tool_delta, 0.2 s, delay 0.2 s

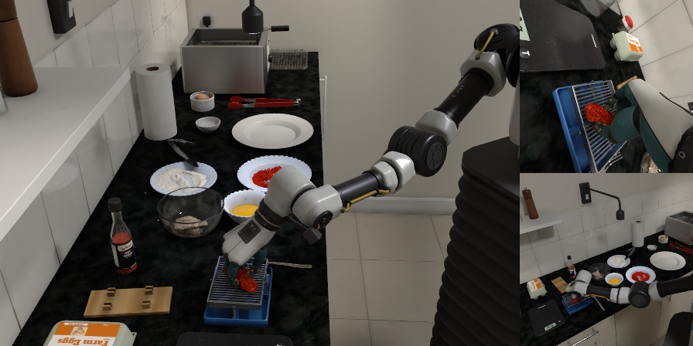R -55 756 877, -11 98 19, -84 1 -55, 11, tips 15 28 124, 15 64 125, 7 44 66, -10 42 59, -22 41 54. Base. Camera 818, -1 50 87, 100 3 0

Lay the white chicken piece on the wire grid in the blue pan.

R500500500500500500512t500491500i500511500m500499504r500498503l500499504
